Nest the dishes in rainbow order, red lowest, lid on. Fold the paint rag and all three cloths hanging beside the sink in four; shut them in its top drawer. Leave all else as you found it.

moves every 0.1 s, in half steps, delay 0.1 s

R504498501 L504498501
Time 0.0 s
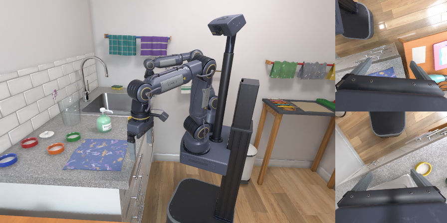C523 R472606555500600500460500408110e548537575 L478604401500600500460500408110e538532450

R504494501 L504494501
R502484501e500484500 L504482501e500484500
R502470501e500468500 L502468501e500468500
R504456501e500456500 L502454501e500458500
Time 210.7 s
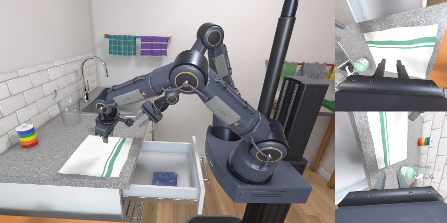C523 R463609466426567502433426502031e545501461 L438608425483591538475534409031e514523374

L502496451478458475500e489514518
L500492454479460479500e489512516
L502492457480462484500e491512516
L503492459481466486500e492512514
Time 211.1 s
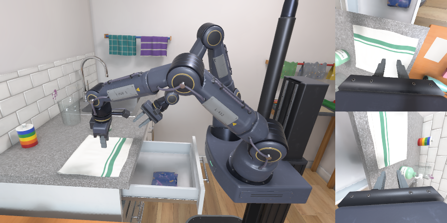C523 R463609466426567502433426502031e545501461 L438607415492598520510521403031e513525377

L504490466482470489500e492512512
L502488470484472491500e493510510
L503490476485476494500e493508509
L503492482488482497500
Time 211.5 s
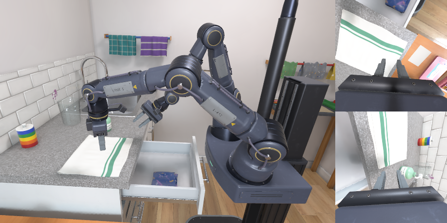C523 R463609466426567502433426502031e545501461 L438606408498600507532508405031e512527380

L501494488494488498500
L502496492496494499500
hold
hold
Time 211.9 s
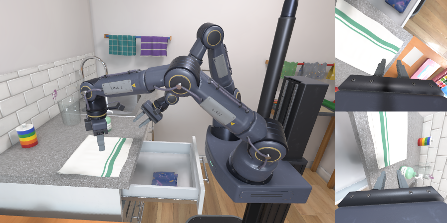C523 R463609466426567502433426502031e545501461 L438604404500600500543500410031e511527381

R503498497502498501500
R504496493504492499500
R505496489507486496500
R507496483508482494500
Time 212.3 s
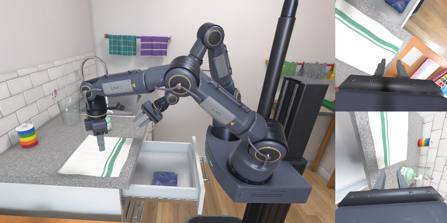C523 R463609465426567502433426500031e545501461 L438604404500600500543500410031e511527381

R510498478510476493500
R512496474512470493503
R512496472513466491500
R510496472513468489505
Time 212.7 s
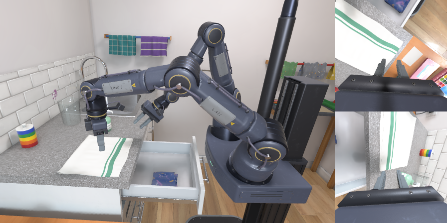C523 R465609461430571494431430482031e546499465 L438604404500600500543500410031e511527381

R512496474513468489500
R512496472513468491506 L502498499
R512496472515466492500
R514496473515466492500
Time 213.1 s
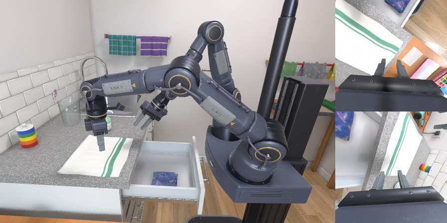C523 R467608455438577486433438459037e547498472 L438604404500600500543500410031e511527381

R514496473513468489500
R513496475513468489503
R512496474513468491500
R513496475513468491500
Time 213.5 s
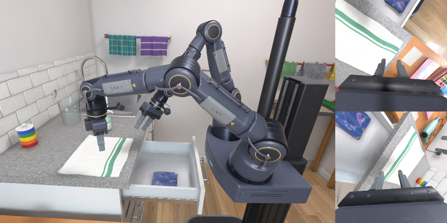C523 R469608449448583481442449437040e546498479 L438604404500600500543500410031e511527381

R513496475515468492500e484510533
R513496475515468492500e484510529
R513494475513468489500e482510520
R513496475513468489504
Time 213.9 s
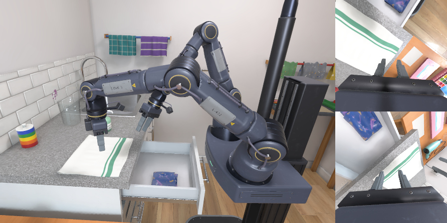C523 R471607444458588479456459420040e544500485 L438604404500600500543500410031e511527381

R513496475513466489500
R513498475513468491505
R513496477513468491500
R513496477513468491506
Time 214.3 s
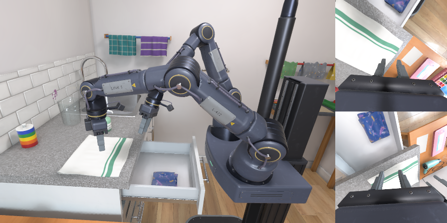C523 R474606439469593479472470409040e540501487 L438604404500600500543500410031e511527381

R515496477515468490500
R515496477515468490500
R513494477513466491500
R512496479513468491500
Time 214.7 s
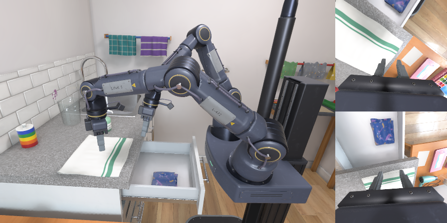C523 R476606435480596483494481402047e537503485 L438604404500600500543500410031e511527381

R512496479515468492500
R513496477515468492504
R513494477513468489500
R512496479513470491500
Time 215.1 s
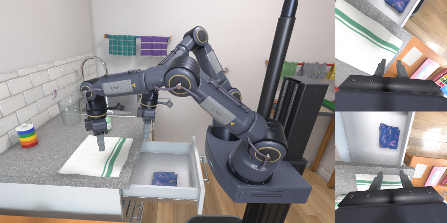C523 R479605429491599490520492402047e532506481 L438604404500600500543500410031e511527381

R511496482512472493500
R508496486510478494500
R507496491507484496500
R506498493505490497500
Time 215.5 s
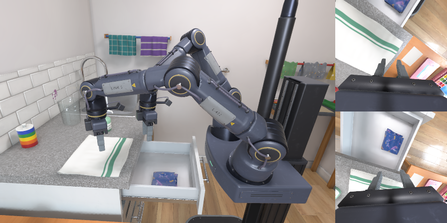C523 R481604425498600498539499408051e529508477 L438604404500600500543500410031e511527381

hold
R502498499500498500500
hold
hold
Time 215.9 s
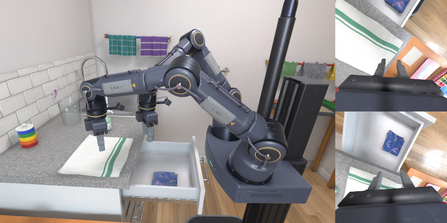C523 R481604424500600500543500410051e528509476 L438604404500600500543500410031e511527381

hold
B504504492
B512510478
B522517462
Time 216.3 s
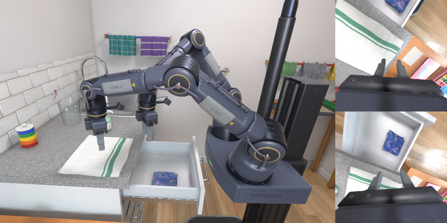C523 R480604426499600500542500409051e528509476 L437604406500600500542500409031e510527381

B529522450
B535527439
B539529433
B541531428
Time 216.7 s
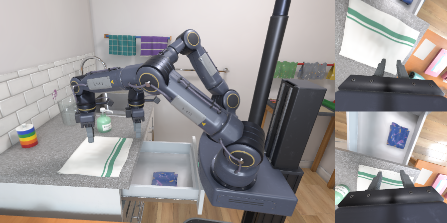C523 R467604434500600500527500404051e523509476 L422604421500600500527500404031e492528385

B540530429
B539529432
B533525442
B527521451
